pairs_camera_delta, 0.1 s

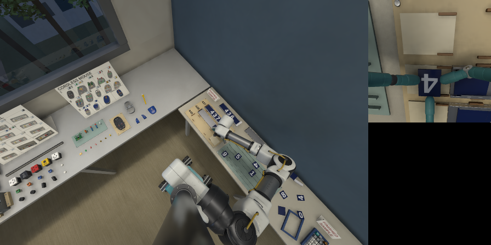R 303 100 1203, 13 35 93, -12 -92 36, 35, tips 0 -24 167, 21 13 168, -20 12 167. Base. Camera 1145, 0 -36 -93

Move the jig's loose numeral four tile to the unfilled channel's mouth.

position x=-2 y=+2 z=+1 rotation rx=-0.4 ry=-0.5 rz=+0.2 grip=-15 thumb thumb_x=+0 thumb_y=+3 thumb_z=-1 index index_x=-2 index_y=-3 index_z=-1 middle middle_x=+1 middle_y=+0 middle_z=-1 | base forward=+0 left=+0 turn_left=+0.0
